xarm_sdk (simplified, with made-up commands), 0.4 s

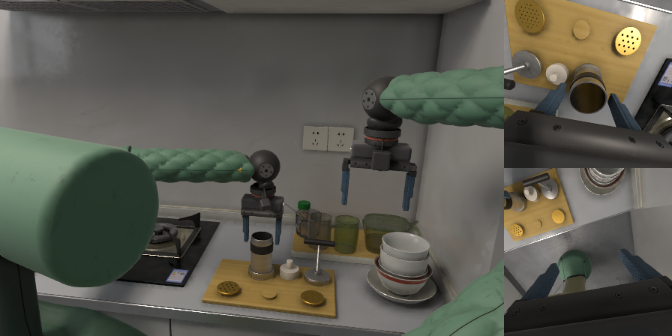R 615 -356 331, 0 0 -100, 0 -100 0, 110. L 806 -83 125, 0 0 -100, -4 100 0, 76. Camera -200 -283 618, 94 22 -27, 23 -97 2
right.set_servo_cartesian([615.1, -355.6, 331.5, -179.9, 0.1, 0.1])
right.set_gripper_position(850)
left.set_servo_cartesian([806.5, -82.8, 124.7, -180.0, 0.2, -177.5])
left.set_gripper_position(589)

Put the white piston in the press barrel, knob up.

right.set_servo_cartesian([615.4, -355.7, 330.8, -179.9, 0.1, 0.1])
left.set_servo_cartesian([807.2, -84.6, 149.3, -180.1, 0.1, -174.2])
